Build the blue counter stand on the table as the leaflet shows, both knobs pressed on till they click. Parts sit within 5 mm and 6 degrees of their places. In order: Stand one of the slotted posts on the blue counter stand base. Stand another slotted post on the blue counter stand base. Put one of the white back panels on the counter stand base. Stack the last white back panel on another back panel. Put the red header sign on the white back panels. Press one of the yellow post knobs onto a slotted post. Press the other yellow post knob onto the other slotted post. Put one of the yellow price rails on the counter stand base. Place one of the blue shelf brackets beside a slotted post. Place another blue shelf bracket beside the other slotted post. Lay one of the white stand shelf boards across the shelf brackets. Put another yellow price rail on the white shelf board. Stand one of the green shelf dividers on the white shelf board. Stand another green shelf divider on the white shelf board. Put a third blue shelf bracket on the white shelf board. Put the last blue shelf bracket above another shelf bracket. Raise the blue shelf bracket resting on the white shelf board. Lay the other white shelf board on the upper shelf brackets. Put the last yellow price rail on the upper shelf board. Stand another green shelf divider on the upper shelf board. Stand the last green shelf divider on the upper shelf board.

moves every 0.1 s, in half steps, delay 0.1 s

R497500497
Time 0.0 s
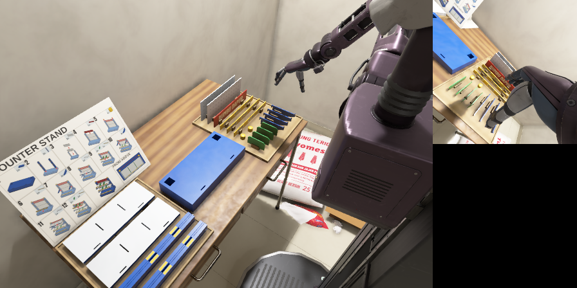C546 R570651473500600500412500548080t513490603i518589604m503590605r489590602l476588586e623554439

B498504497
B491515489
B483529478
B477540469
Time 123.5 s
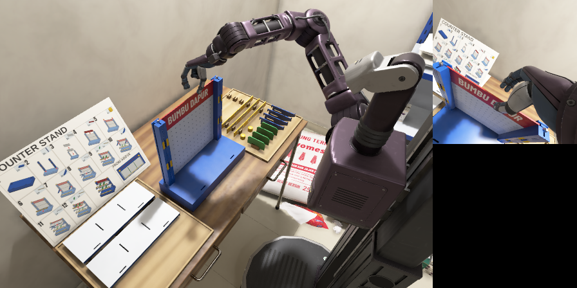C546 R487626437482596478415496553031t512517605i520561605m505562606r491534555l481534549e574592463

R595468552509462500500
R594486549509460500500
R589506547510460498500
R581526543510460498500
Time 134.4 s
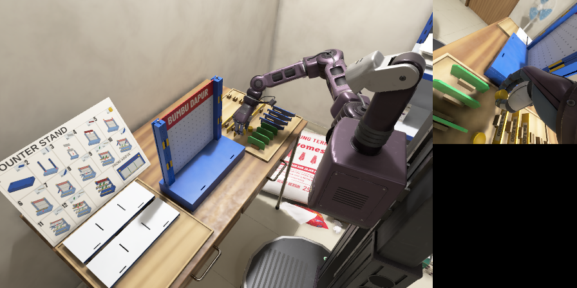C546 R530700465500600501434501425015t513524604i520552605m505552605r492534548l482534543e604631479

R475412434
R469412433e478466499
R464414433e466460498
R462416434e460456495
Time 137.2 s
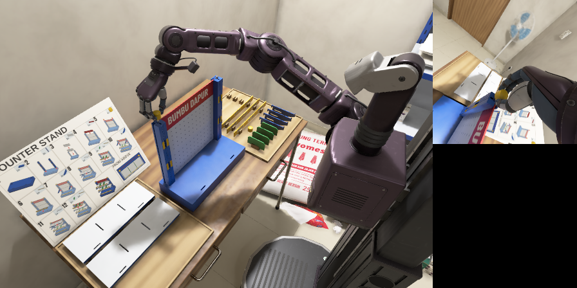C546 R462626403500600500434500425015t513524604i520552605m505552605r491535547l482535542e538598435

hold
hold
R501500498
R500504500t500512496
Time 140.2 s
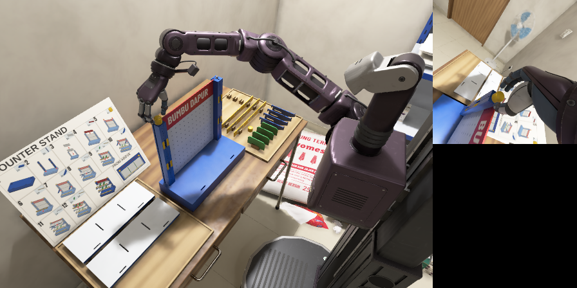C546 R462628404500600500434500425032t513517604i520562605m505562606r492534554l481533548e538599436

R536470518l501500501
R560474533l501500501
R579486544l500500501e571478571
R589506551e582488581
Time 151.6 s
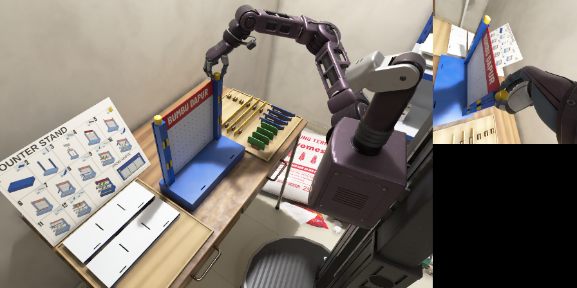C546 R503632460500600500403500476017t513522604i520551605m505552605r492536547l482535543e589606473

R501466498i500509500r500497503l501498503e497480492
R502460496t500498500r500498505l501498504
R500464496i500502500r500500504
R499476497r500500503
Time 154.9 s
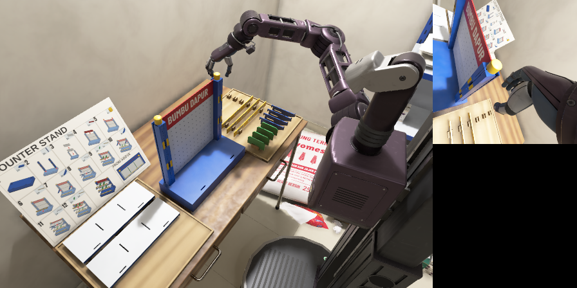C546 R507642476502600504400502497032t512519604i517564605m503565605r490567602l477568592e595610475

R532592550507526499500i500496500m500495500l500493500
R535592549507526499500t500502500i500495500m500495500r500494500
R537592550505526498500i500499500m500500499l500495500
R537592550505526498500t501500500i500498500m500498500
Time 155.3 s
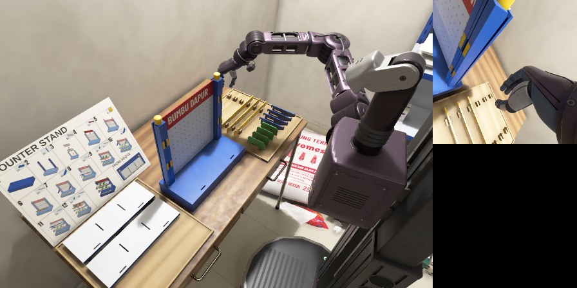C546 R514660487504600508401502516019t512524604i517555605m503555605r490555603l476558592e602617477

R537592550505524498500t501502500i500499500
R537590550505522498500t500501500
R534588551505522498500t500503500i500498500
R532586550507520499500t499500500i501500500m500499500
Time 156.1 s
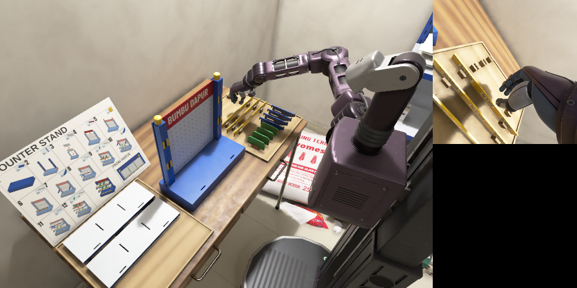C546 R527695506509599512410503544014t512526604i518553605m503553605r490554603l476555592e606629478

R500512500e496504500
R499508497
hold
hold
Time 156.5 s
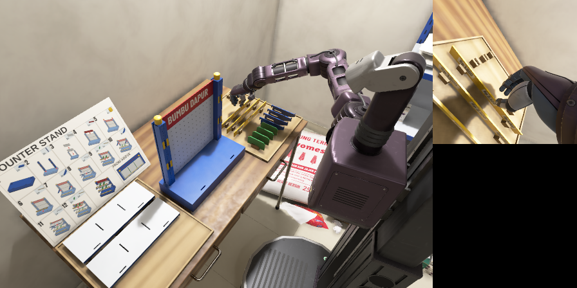C546 R527698507510599513411503545014t513526604i518553605m503553605r490554603l476555592e606631479

hold
R499516497
R499532497
R499534497
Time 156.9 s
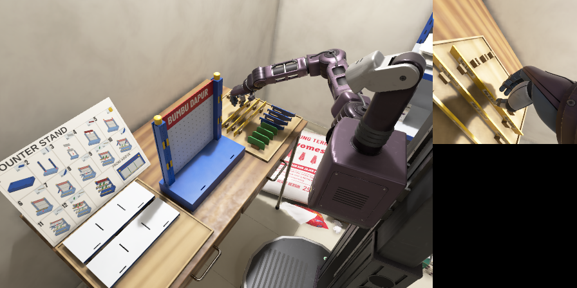C546 R527700507510599513411503545014t513526604i518553605m503553605r490554603l476555592e605631479

R501528498
R501520498
R499516497
R499512497
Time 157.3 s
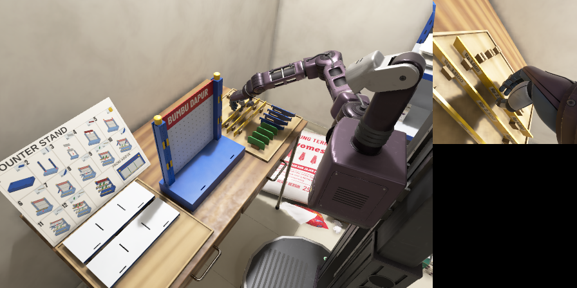C546 R527706507510599513411503545014t513526604i518553605m503553605r490554603l476555592e603633479

R501508498
hold
R501500498
hold
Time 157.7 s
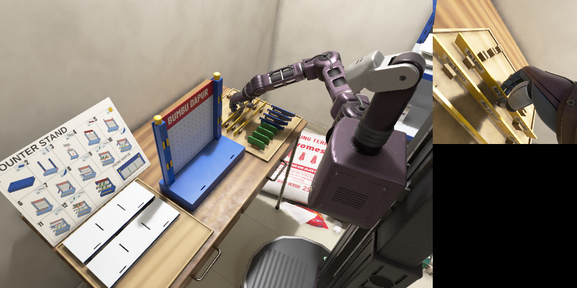C546 R527708507510599513411503545014t513526604i518553605m503553605r490554603l476555592e603634479

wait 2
Rt500504500i500495500m500495500r500494500l501495500
hold
Rt500504500i500495500m500495500r500494499l500495500
Rt500504500i499495500m500495500r500494499l500495500
Rt500504500i500495500m500495500r500494500l500495500
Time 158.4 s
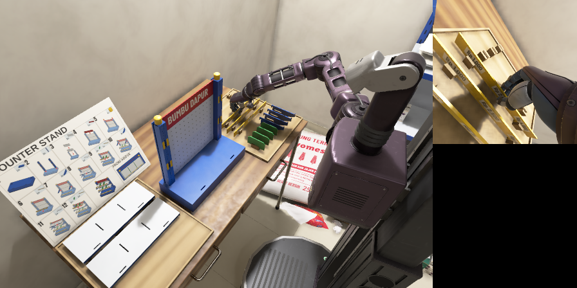C546 R527708507510599513411503545006t513530604i518548605m503548605r490548602l477550592e603634479

Rt500504500i500494500m500495500l500495500
Ri500499500
Rt500504498i499496498m500499499r500496500l500495500
Rt501506498i499495498
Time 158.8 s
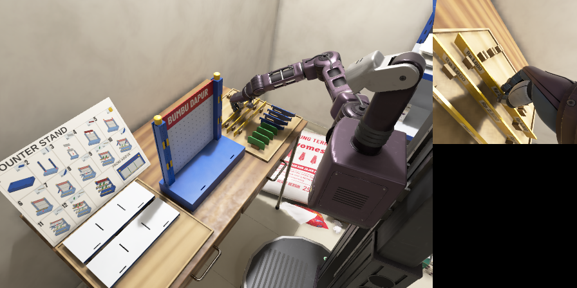C546 R527708507510599513411503545000t513532605i518546606m503544606r490542602l477544592e603634479

Rt501507498m500498499
Ri500494498l501498500
Rt500509497i500493498m500497499r500498499
R501492498t501511496i499492497r501497499
R501484498499500502500t501512496
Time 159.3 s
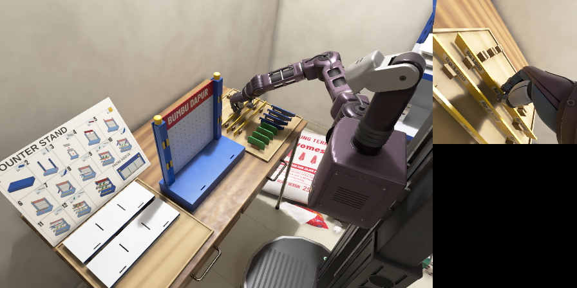C546 R527708507510599513411503545000t513532605i518545606m503543606r489540603l477540592e603634479

R500472496
R501462494
R507452484r500497498
R517442468
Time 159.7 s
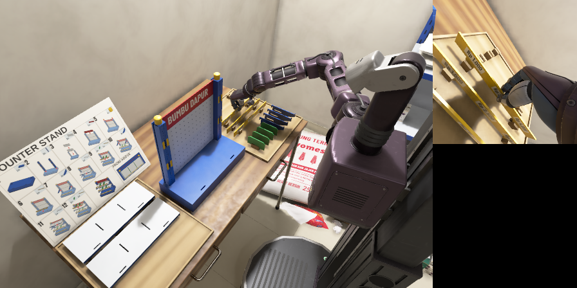C546 R527703507509599513411502545000t513533605i517545606m503543605r490540603l477540592e605633479

R525442439501500498500
R531448413
R525464397500498496500
R513478389498498495500
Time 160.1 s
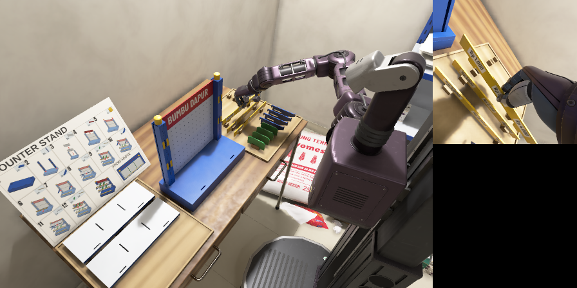C546 R532692496510599513411503545000t513533605i517545606m503543605r489539602l477540592e614632477

R497492385499498493500
R485498383t500511496r501499500e451484506
R474502383498500495500e423478509
R465502388498500495500e405478507
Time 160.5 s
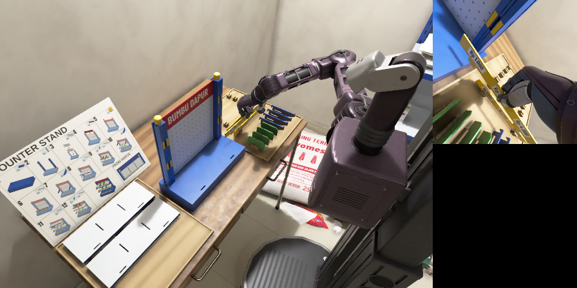C546 R533690473513598513410506544000t513533605i517545606m503543605r489539602l477540592e611630478

R460502390e394480502
R454502392497498497500e378474489
R450500392497498497500e365458474
R448500396500500496500e359444458
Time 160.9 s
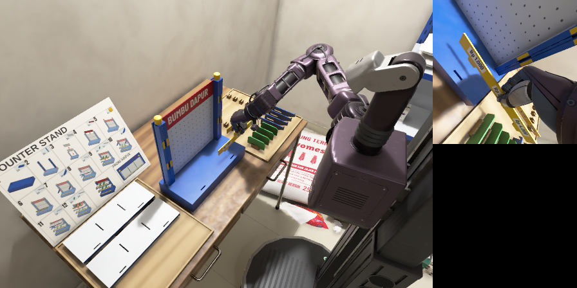C546 R525690451515598512410509543000t513533605i517545606m503543605r490539603l477540592e589625478

R446498397499500497500e361434439
R445498398499500497500e369434421
R445498403e385448415
R447500413e404464415
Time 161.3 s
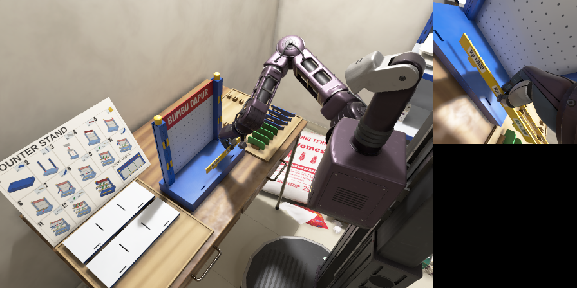C546 R516690433517598512410511543000t513533605i517545606m503543605r490539603l477540592e560613466

R459504431t499511496r500498499e431474429
R474506455e458488452
R488508477498500499500
R497510492
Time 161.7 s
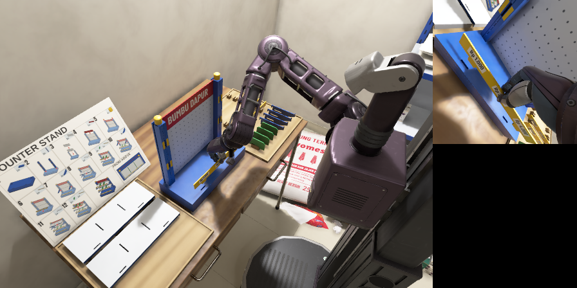C546 R505691416518598512411511543000t513533605i517545606m503543605r489539603l477540592e545607451

R499512497
R501508498
R501504498
hold
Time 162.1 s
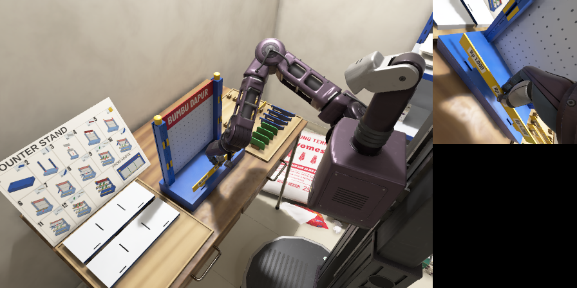C546 R505693415519598511411512543000t513533605i517545606m503543605r489539603l477540592e544609451

hold
hold
R500504500499494497500
R500508500497488497500
R500510500498490495500
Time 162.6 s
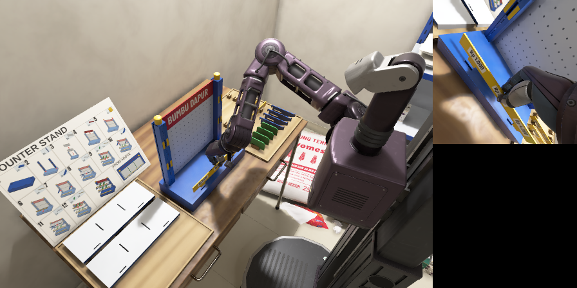C546 R505694416519598511410513542000t513533605i517545606m503543605r489539603l477540592e544609451

R499508497
R500508496503498497500
R500506496503500499500
R499504497
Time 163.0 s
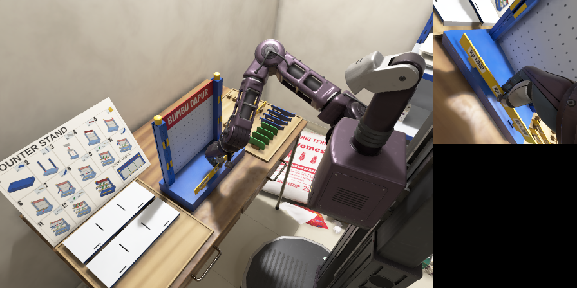C546 R505696416521597512409515538000t513533605i517545606m503543605r489539603l477540592e544611451

R498502499500504500500
R497502501
R497502501500504500500
R497502501500506500500
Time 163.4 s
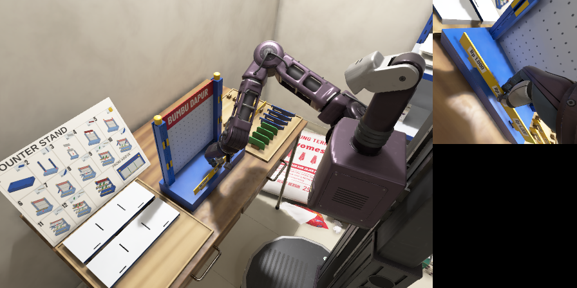C546 R504697416522597512409516539000t513533605i517545606m503543605r489539603l477540592e543611451

R498502499
R501502498
R501502498
R503502497501498503500
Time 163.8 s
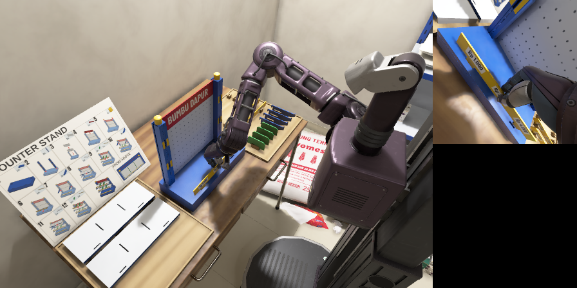C546 R504697416522597511410516541000t512533605i517545606m503543605r489540603l477540592e543612451

R504502495503496503500
hold
R502500496
hold
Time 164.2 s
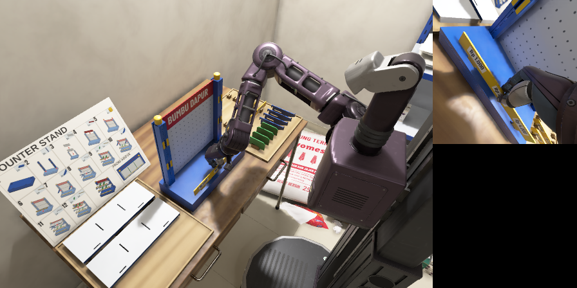C546 R504698416520597512409514540000t512533605i517545606m503543605r489540603l477540592e543612451

hold
R501500498498502499500
R500502500496502498500
R500504500496502500500t498511496m501499500r501497498
hold
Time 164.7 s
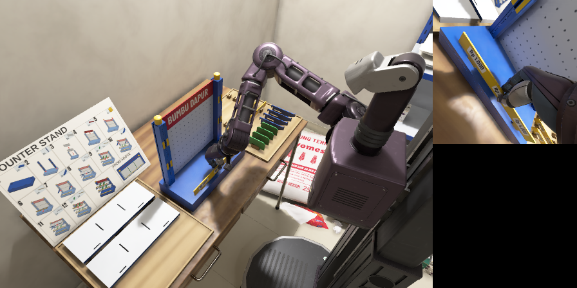C546 R504698416521597511410515541000t512533605i517545606m503543605r489540603l477540592e543613451

R499502497497498501500
R498502499497496501500
R497500501499494502500
R497500501
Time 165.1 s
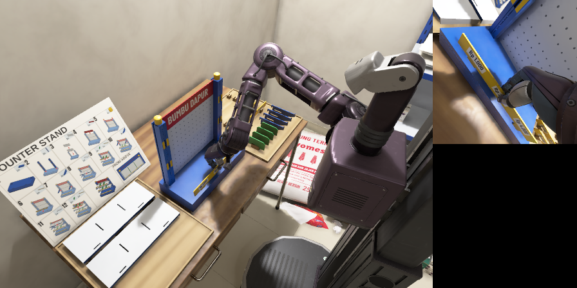C546 R504699416520598509409515539000t512533605i517545606m504543606r489539602l477540592e544614452

R497500501499496502500
Rr500498499
R503504499502500505500
R506506496507504510500
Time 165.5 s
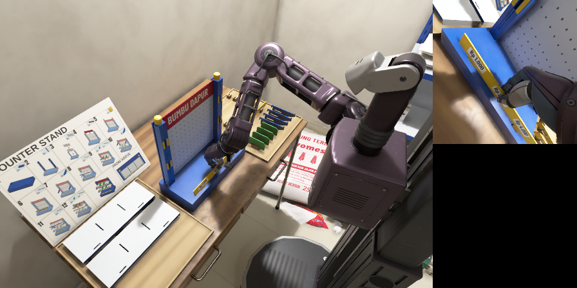C546 R504699416519598509408515537000t512532605i517545606m504543606r489539602l477540592e544614453

R507504494508506512500
R507502494508504512500e491502491
hold
hold
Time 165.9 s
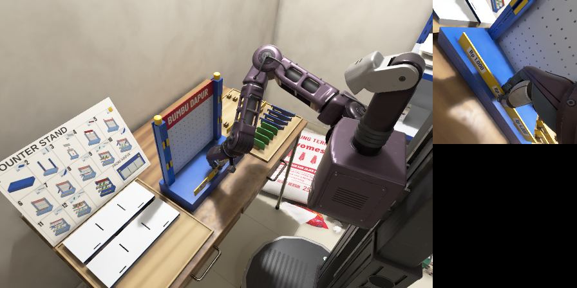C546 R505700416512598513408506540000t512533605i517545606m504543606r489539602l477540592e543615452

hold
R504500495505500509500t500512496m500498499
R505500494510500516500e484498482
R505500494509500513500e483494479
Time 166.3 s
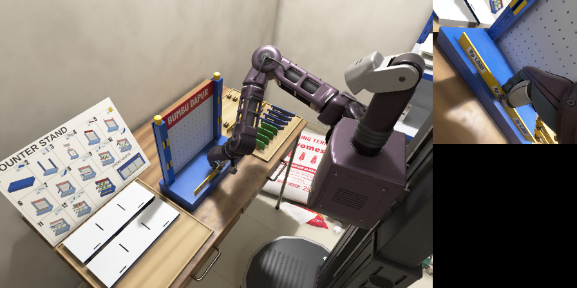C546 R505700416509599514408503540000t512533605i517545606m504543606r489540602l477540592e542615452

Re492496490
R501498498
hold
hold
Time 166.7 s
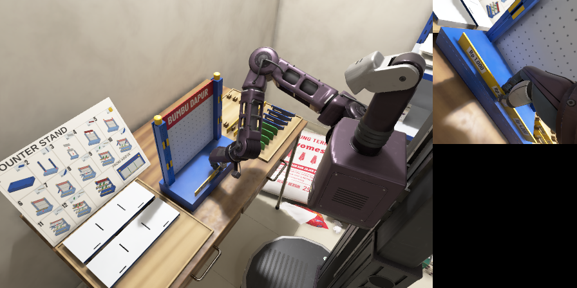C546 R505700416503598518408496540000t512533605i517545606m504543606r489540602l477540592e540615449

Rt500506498i500496499m500499499r501499500
Rt499500500i500499500m500499500r500499500
Rt500498500i500502500m500502500r500502500l500502500
Rt500496500i500504500m500504500r500503499l500504500
Rt500493499i500509499m500510499r499514499l500512500
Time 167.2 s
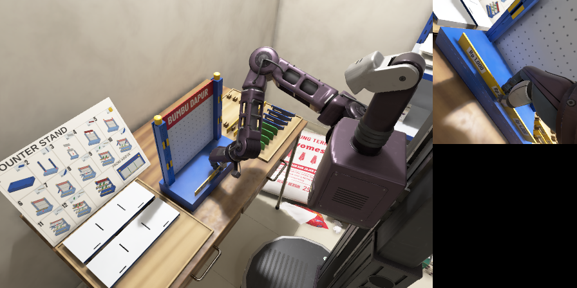C546 R505700416503598518408496540001t512531605i517546606m504544606r489540603l477540592e540615449

Ri500507499r499514501l499513501
Rt500497500i500504500m500505500r501508500l500508500
Rr501502500l500505500
Ri500499500
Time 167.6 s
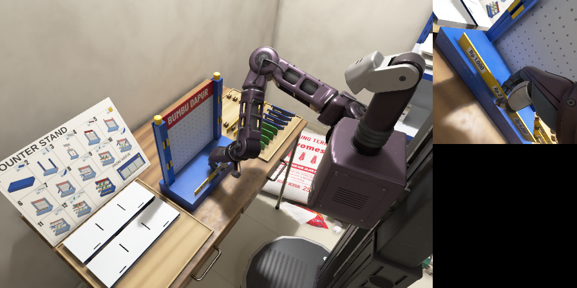C546 R505700416503598518408496540015t512525604i517554605m504553605r488553603l477552592e540615449

hold
R501496498
R501490498e501484494
R501482498e499466487
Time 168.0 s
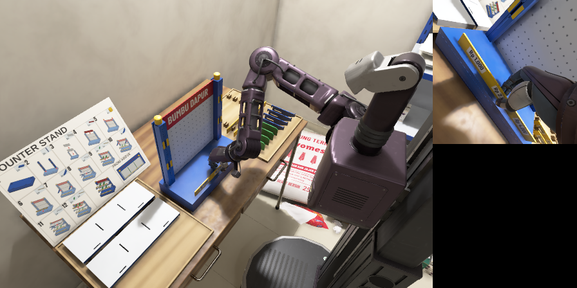C546 R505699416503598518408496540014t512526605i517553605m504553606r489553602l477554592e540615449

R500472496e501458483
R500468496e508462493
R501468498
R501476498
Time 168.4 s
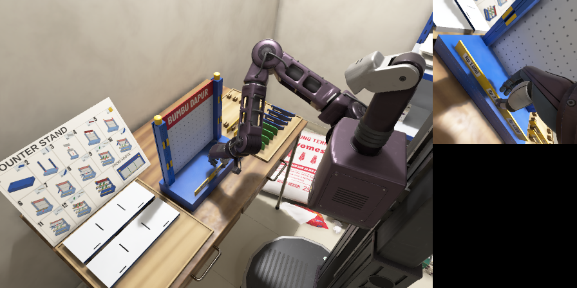C546 R505694416503598518408496540014t512526605i517553605m504553606r489553602l477554592e541608447

R501484498
R501492498
hold
hold
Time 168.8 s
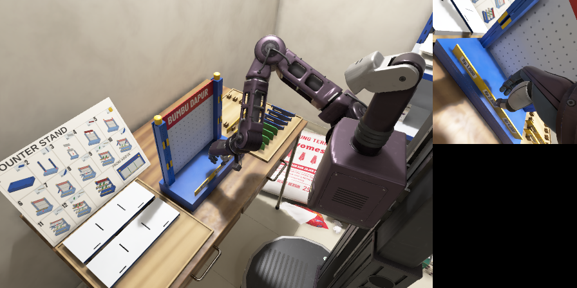C546 R505691416503598518408496540014t512526605i517553605m504553606r489553602l477554592e543605447

R499498497
hold
R502498501
R510490518501492498500
R518480537501484498500
R534468561499474497500
R545460575499466497500e634500602
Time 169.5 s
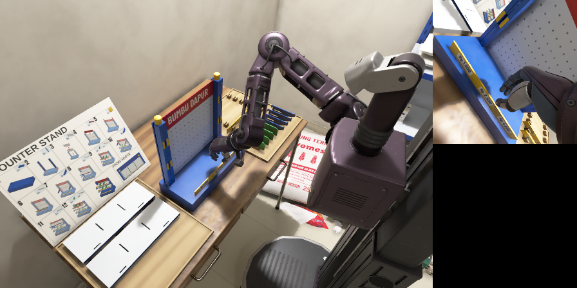C546 R507689419503598519406496535014t512526605i517553605m504553606r489553602l477554592e547603451

R555458582498462499500e670530614
R561464583498460499500e690552599
R568472577501460498500e693568569
R574480570502460496500e696588547
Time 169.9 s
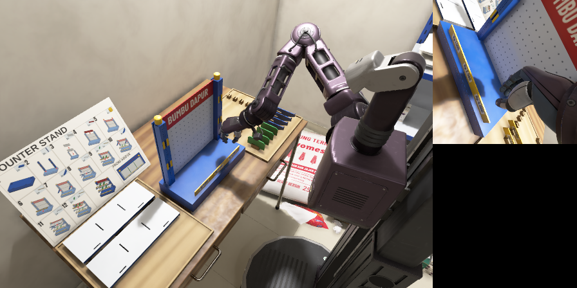C546 R517682436500598518401498511014t512526605i517553605m504553606r489553602l477554592e579607472

R580488567502460496500e687606518
R581496563499460497500e673614490
R584504562499460497500e650610469
R585508560501458498500e625592456
